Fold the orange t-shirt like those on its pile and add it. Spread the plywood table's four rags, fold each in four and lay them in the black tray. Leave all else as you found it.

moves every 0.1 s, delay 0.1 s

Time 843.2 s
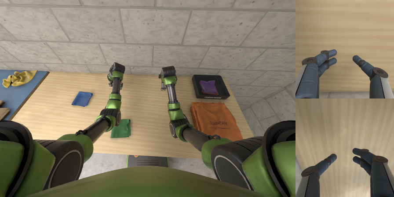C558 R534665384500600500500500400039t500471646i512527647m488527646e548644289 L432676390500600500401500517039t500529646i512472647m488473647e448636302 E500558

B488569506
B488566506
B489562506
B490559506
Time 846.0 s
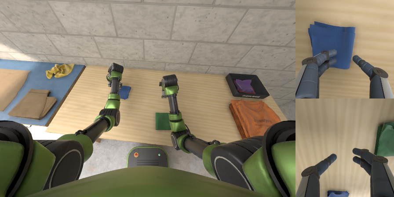C558 R534667364500600498500498400039t500471646i512527647m488527646e550651273 L430677390503600499402503517039t500529646i512472647m488473647e446636302 E500558

R501510446497500500500 L496504499500501497500
R501512446497500500500 L497505499
R501515447 L498506499
R501520449 L499507499
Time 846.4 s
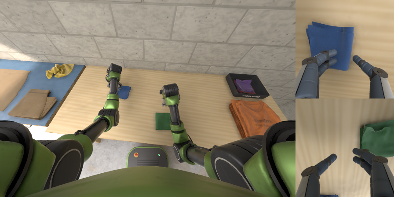C558 R534670345500600495499495400039t500471646i512527647m488527646e553655255 L429679390506600499402506518039t500529646i512472647m488473647e445636302 E500558

R501524453 L499507500
R501525462 L500506500
R500523473 L500505499
R500517484 L500503499
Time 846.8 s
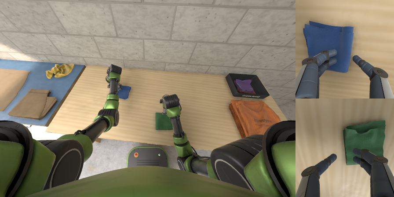C558 R534677333500600495499495400039t500471646i512527647m488527646e557656243 L429681391506600499402506518039t500529646i512472647m488473647e445636302 E500558

hold
hold
hold
hold
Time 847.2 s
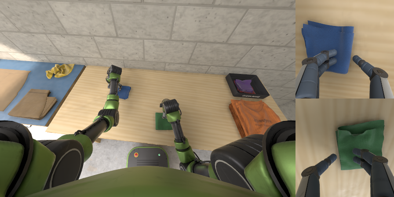C558 R534681329500600494499494400039t500471646i512527647m488527646e558655238 L429682391506600499402506518039t500529646i512472647m488473647e445636302 E500558

hold
R500502499 L500501499
R500504498 L501503499
R500508498 L501507499
R500512498 L501509499
